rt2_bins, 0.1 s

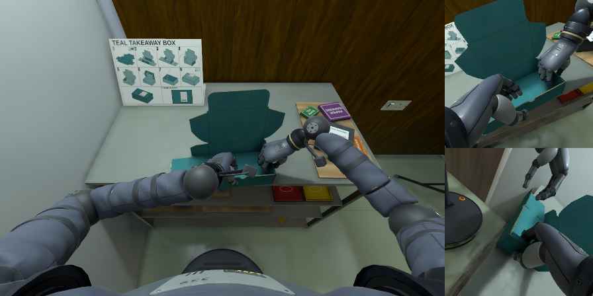R 463 -180 838, 0 0 -100, -11 99 0, 5, tips 15 38 123, 21 58 124, 4 58 124, -12 58 121, -28 57 109. L 396 -39 913, 1 -36 -93, -100 -1 -1, 35, tips 15 -22 125, 21 -72 126, 4 -72 125, -12 -72 121, -27 -74 110. Base. Head 0 54. Camera 124 0 1437, 59 0 -81, 0 -100 0

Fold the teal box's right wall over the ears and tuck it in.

0 129 127 127 128 128 125 255 128 128 128 128 128 128 128 128 128 128 128 128 128 128 128 127 120 130 138 118 126 162 128 128 128 128 128 128 128 128 128 128 128 128 128 128 128 128 128 128 128 128
